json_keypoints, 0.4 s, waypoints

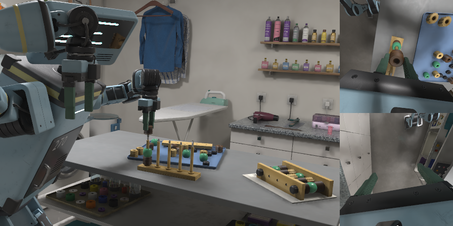R 308 -379 1193, 0 0 -100, 0 100 0, 110. L 346 306 1028, 0 0 -100, 30 95 0, 38. Base. Camera 644 -1252 1338, -13 98 -15, 99 14 4
{"right": {"points": [308.0, -379.6, 1313.2, 307.9, -444.5, 1193.2, 307.9, -314.5, 1193.3]}, "left": {"points": [346.0, 306.7, 1148.4, 354.6, 333.9, 1028.3, 337.1, 278.7, 1028.5]}, "base": [0.0, 0.0, 0.000]}

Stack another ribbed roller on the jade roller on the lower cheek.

{"right": {"points": [307.8, -379.3, 1313.3, 307.6, -444.2, 1193.3, 307.6, -314.2, 1193.4]}, "left": {"points": [346.9, 307.4, 1112.6, 353.3, 328.3, 992.5, 339.9, 285.8, 992.7]}, "base": [-0.1, 0.0, 0.000]}
